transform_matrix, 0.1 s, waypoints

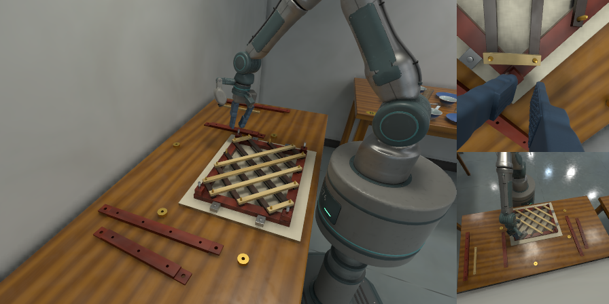R 471 -304 98, 17 2 -99, 97 16 17, 21. Base. Camera 522 604 576, -3 -83 -56, -100 2 2
matrix: -0.163 0.973 0.166 0.471 0.987 0.162 0.023 -0.304 -0.005 0.168 -0.986 0.098; gripper: 0.021
base: 0.000 0.000 0.000

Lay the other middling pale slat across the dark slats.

matrix: 0.268 0.947 0.175 0.459 0.963 -0.263 -0.054 -0.379 -0.005 0.183 -0.983 0.098
